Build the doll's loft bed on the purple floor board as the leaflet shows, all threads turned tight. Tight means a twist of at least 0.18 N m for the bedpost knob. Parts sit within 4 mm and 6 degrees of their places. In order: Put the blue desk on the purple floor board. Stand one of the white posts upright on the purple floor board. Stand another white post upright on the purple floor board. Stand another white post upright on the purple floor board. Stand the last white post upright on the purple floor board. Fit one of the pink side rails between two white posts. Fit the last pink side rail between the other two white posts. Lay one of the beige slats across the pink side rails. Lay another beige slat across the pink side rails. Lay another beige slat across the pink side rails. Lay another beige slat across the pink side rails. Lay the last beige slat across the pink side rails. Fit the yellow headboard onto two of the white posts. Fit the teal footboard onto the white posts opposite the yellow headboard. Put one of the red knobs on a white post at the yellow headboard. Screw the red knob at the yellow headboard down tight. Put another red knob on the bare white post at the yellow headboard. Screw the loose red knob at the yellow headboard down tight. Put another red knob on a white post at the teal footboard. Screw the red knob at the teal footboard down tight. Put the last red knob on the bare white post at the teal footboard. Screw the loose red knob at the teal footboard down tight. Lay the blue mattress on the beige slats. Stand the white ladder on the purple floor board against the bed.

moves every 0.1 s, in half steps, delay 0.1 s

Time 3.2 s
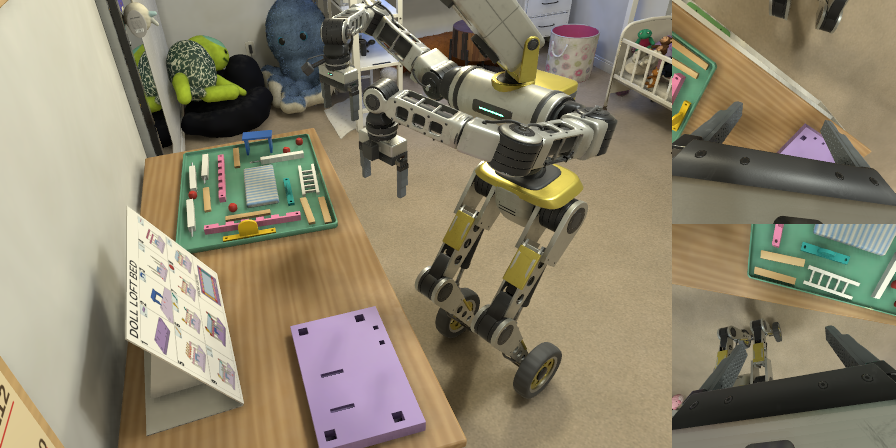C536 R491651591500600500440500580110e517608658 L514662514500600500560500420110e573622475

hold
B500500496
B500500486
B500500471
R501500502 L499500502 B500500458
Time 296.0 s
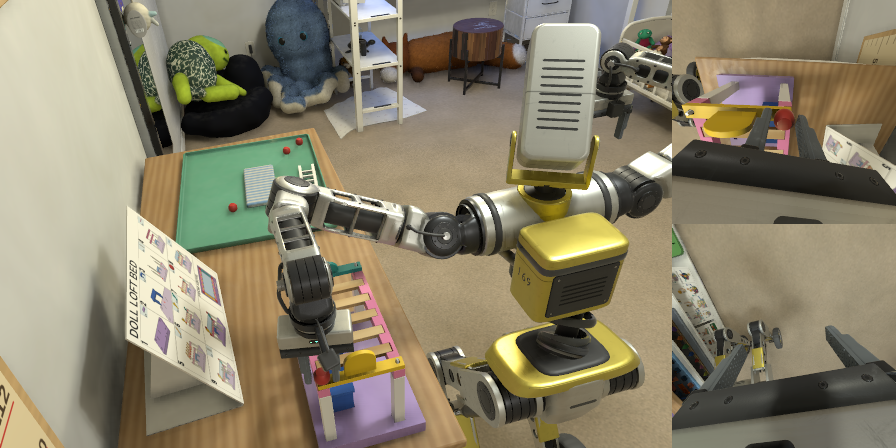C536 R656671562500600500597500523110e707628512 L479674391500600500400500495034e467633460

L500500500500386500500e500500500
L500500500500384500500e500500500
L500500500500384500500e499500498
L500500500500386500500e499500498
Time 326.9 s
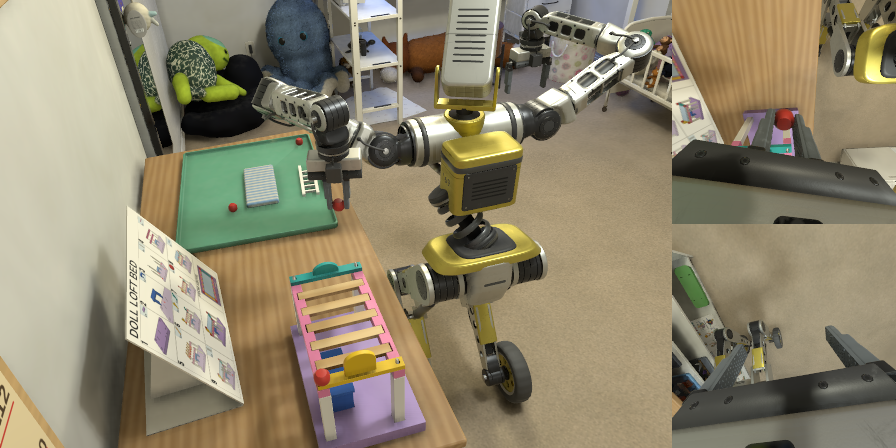C536 R636671652500600500597500522110e686628601 L488660491500600500600500496025e452620552

L500500500
hold
B499500500
B494500500
B485500501
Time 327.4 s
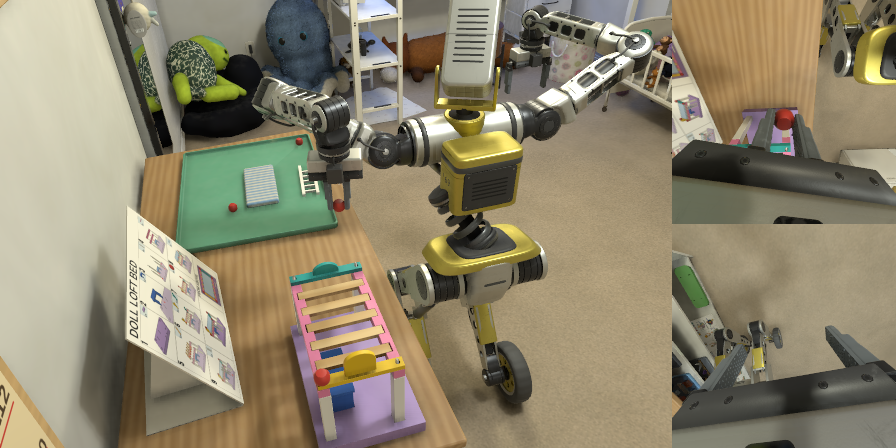C536 R636671651500600500597500522110e686628601 L488659490500600500600500496025e453620551

B475500501
L499500498500500500500 B465500501
L499500498 B456500502
B449500502
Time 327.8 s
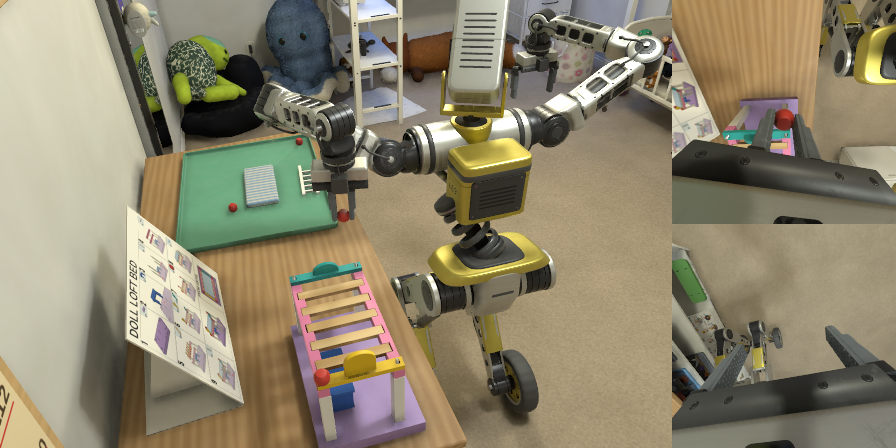C536 R639671640500600500597500523110e688628591 L491659478500600500600500496025e455620541

B443500502
B438500503
B435500503
B434500503
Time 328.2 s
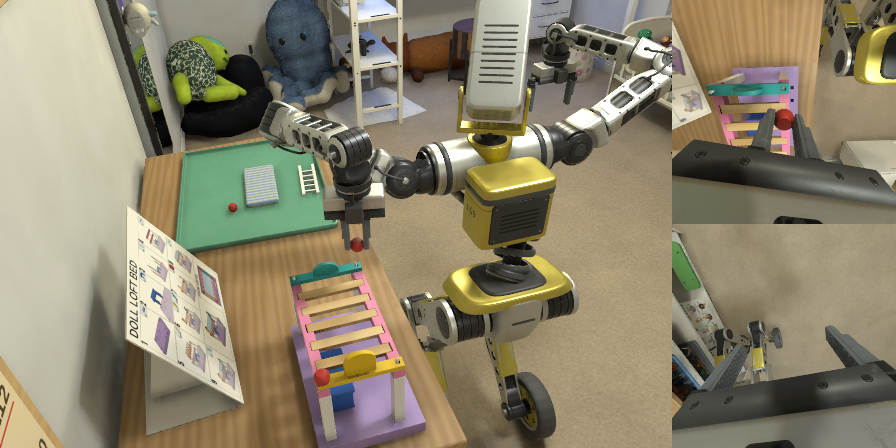C536 R644671615500600500597500523110e694628568 L497659452500600500600500497025e460620516

B434500502
B435499502
B439499503
B444500503
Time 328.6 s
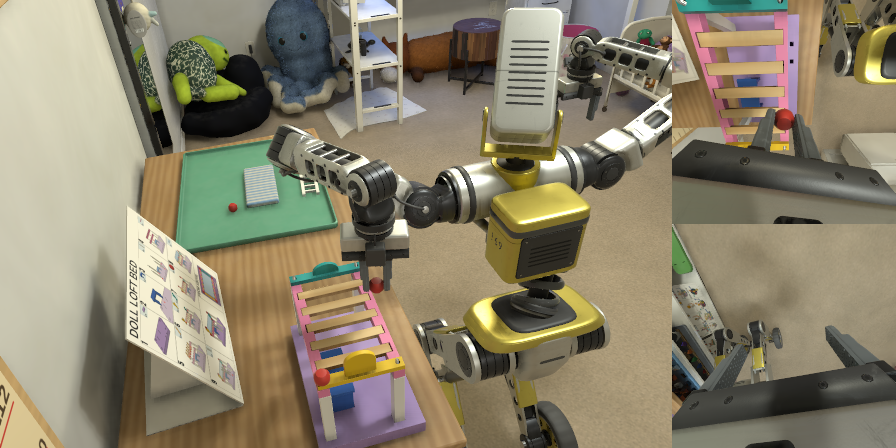C536 R650671587500600500597500524110e700628540 L505659423500600500600500498025e468620487

B450500502
B457500501
B466500501
B476500501
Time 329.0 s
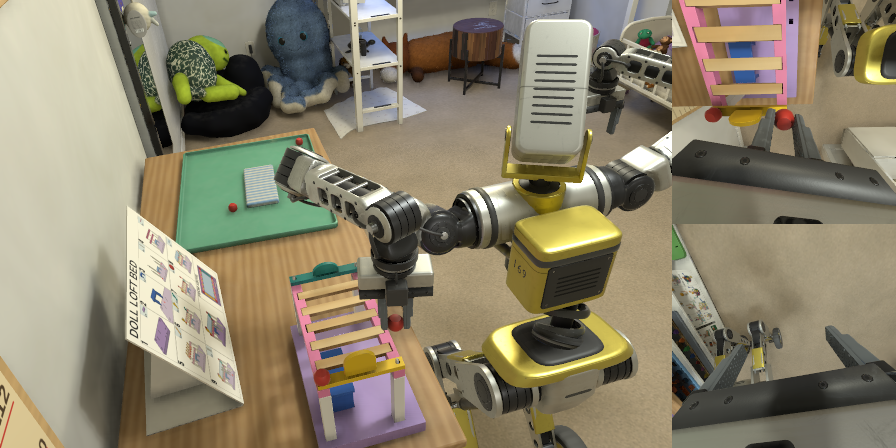C536 R655671566500600500597500525110e706628519 L511659402500600500600500499025e473620464

B486500501
hold
hold
L494512508500502500500 B500500500
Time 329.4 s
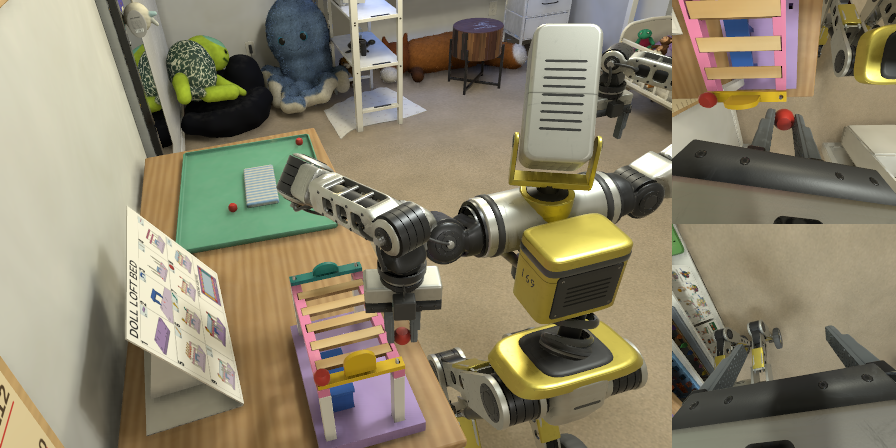C536 R656671562500600500597500525110e707628512 L512659397500600500600500499025e475620457

L488524510
L490528507500502500500
L495526506
L501518502
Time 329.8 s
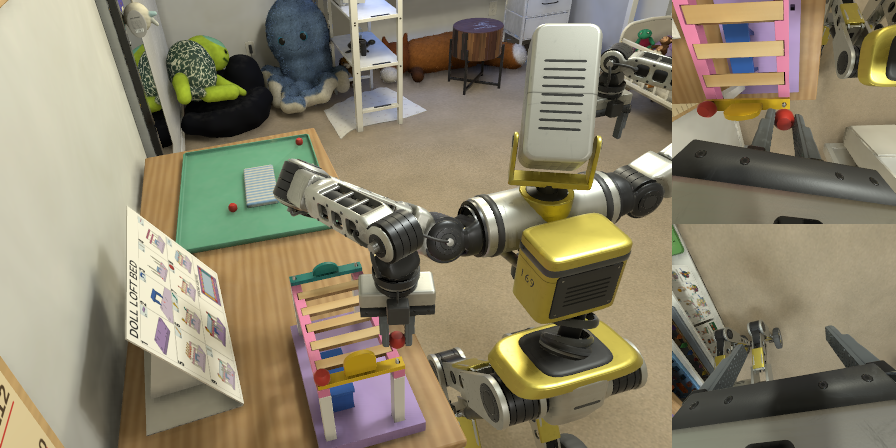C536 R656671562500600500597500525110e707628513 L510664398500600500600500497025e473623458

L500510500
L500506500
hold
L500500500
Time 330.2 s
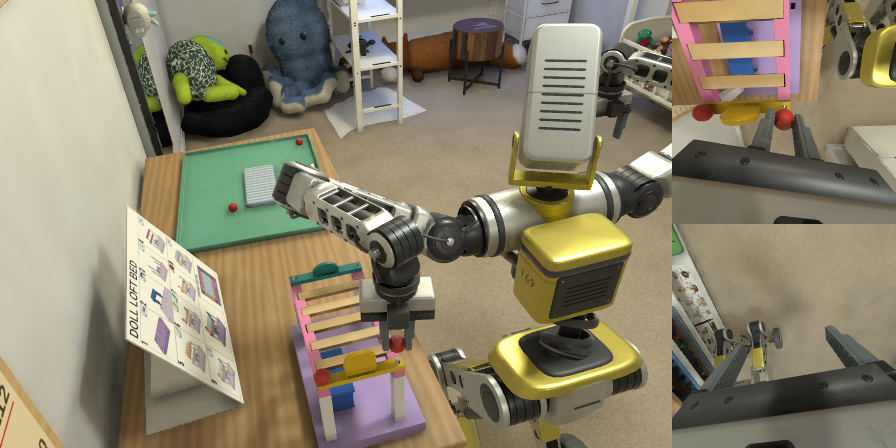C536 R656671562500600500597500525110e707628512 L510666398500600500600500497025e472624458

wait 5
L499510498500472500500
L499522496500446500500
L499526498500460500500
L500524500
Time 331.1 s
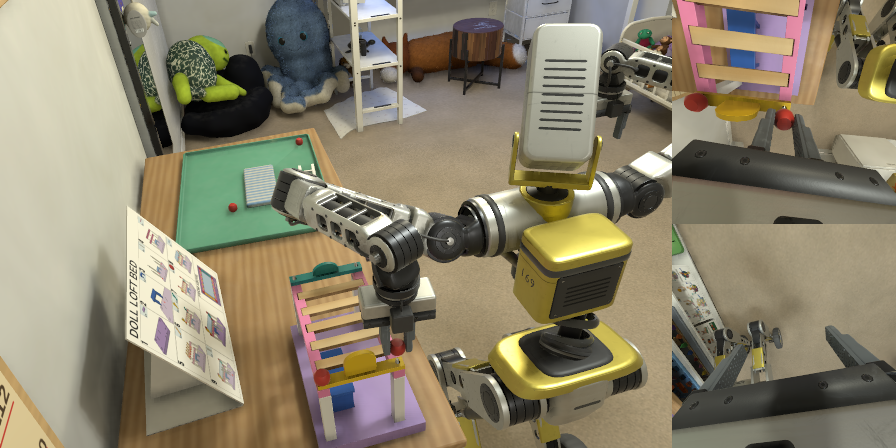C536 R656671562500600500597500525110e707628512 L510669398500600500598500518025e470628456

L500518500
L500512500
L500508500
L500510500
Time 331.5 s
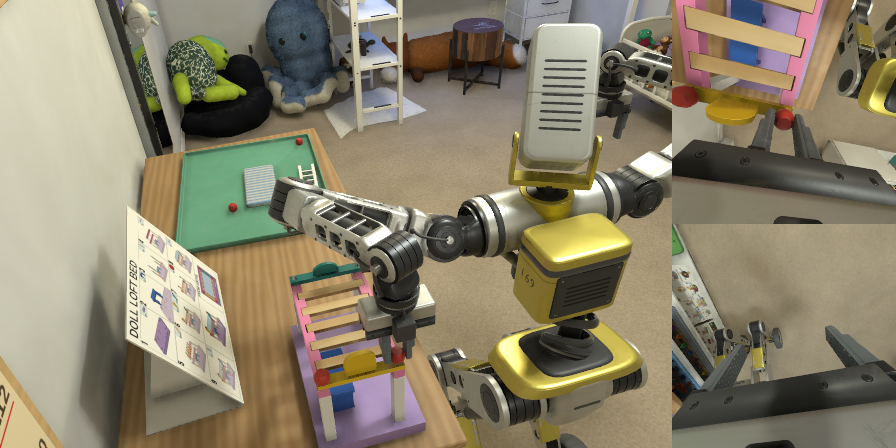C536 R656671562500600500597500525110e707628512 L510673398500600500597500523025e469631456

hold
hold
L500504500500548500500
L500504500500596500500
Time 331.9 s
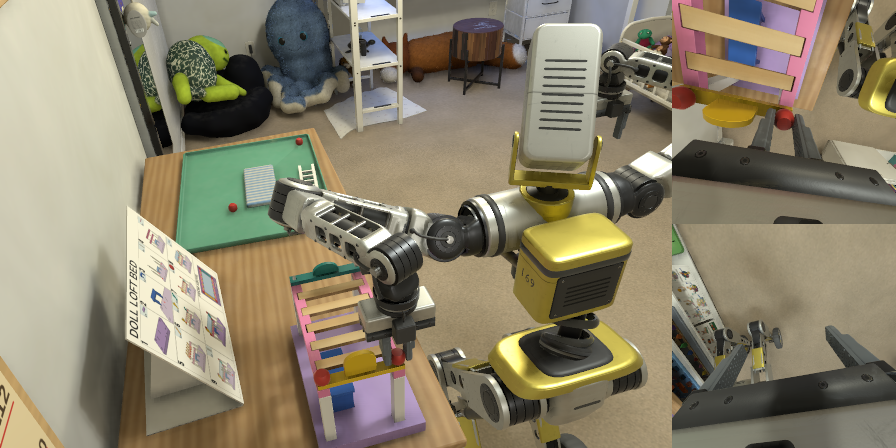C536 R656671562500600500597500525110e707628512 L510674398500600500597500523025e469631456

L500504500501612502500
L498504501501614502500
L498504501500614500500
L498504501500614500500
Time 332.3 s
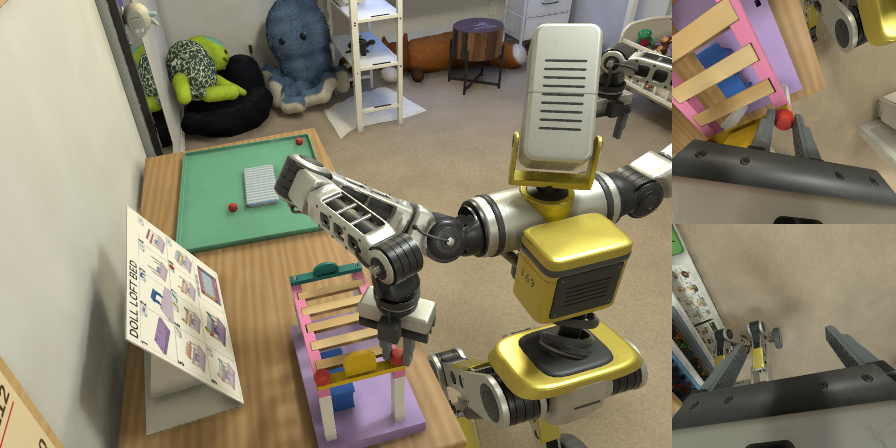C536 R656671562500600500597500525110e707628512 L510674398500600500591500458025e474621461

L498504501500614500500
L500504500502614499500
L501504502502614499500
L501504502500616500500
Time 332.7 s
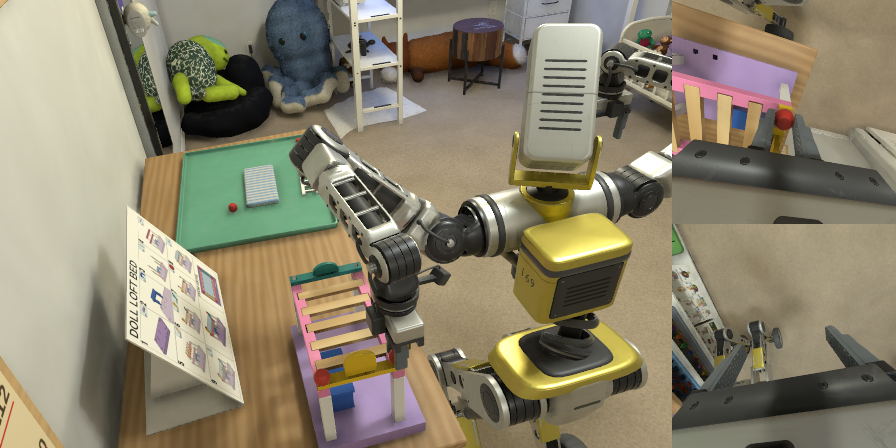C536 R656671562500600500597500525110e707628512 L510674398500600500517500401025e483610464

L501504502500616500500
L500504500502614499500
L500504500502614499500e574452497
L500502500500614500500e558466498
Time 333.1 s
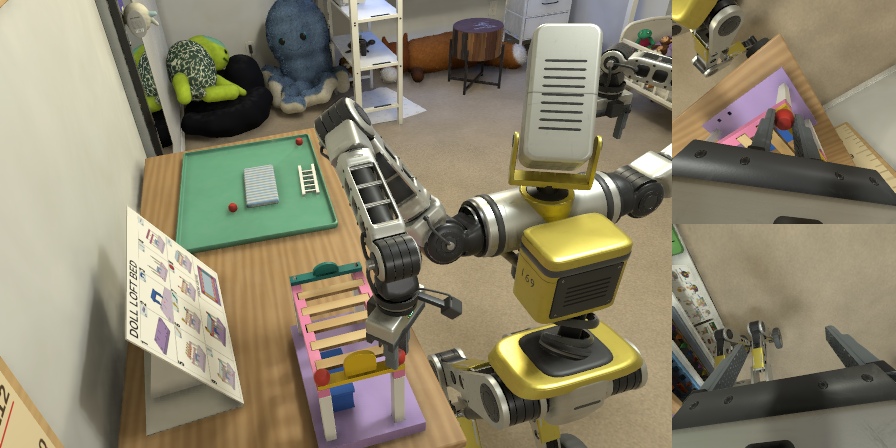C536 R656671562500600500597500525110e707628512 L510674398500600500436500423025e496599466

L501502502500614500500e530484497
L500502500500614500500e512494497
L500502500500614500500e503498497
L500502500500614500500e499500498
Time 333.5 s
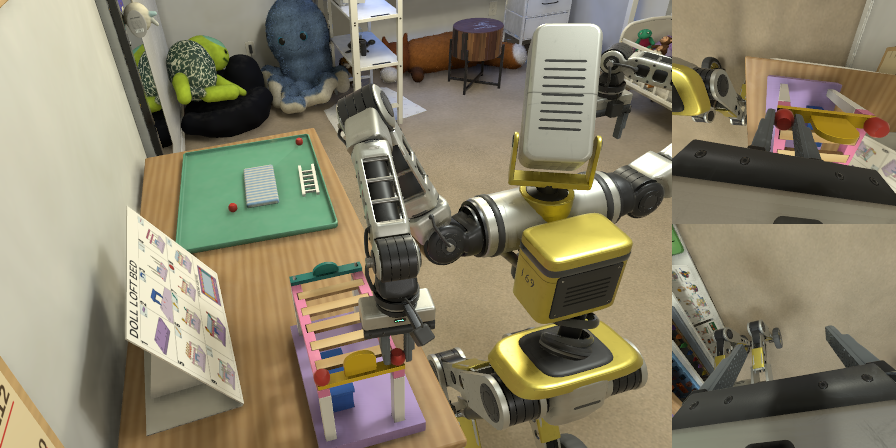C536 R656671562500600500597500525110e707628512 L510674398500600500401500488025e504594466

L500502500500614500500e498502499
L500502500500612500500e506498498
L500502500500612500500e508496498
L500502500500614500500e504498499
